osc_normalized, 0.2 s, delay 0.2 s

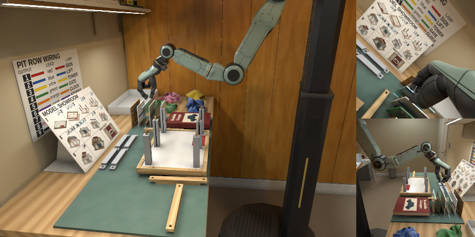R 684 116 206, 2 -13 -99, 96 29 -2, 8, tips 19 43 149, 31 70 150, 8 70 150, -13 48 80. Base. Camera 26 1300 581, 36 -86 -36, -93 -37 -3

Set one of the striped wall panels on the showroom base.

[0.045, -0.173, -0.060, 0.102, -0.102, -0.030, 0.85, 0.000, 0.000, 0.000, 0.000, 0.000, 0.000, 0.000, 0.000, 0.000, 0.000, 0.000, 0.000, 0.000, 0.000, 0.000]
